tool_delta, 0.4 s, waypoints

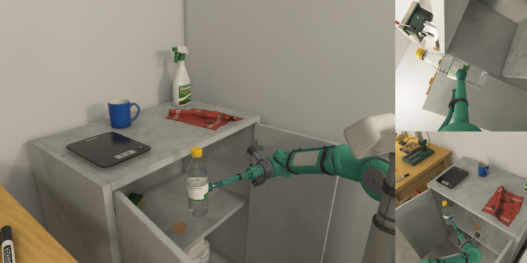R 27 480 775, -89 4 -46, -23 82 52, 0. Camera 790, 0 35 94, 100 0 0

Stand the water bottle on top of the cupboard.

R583381494501501500500
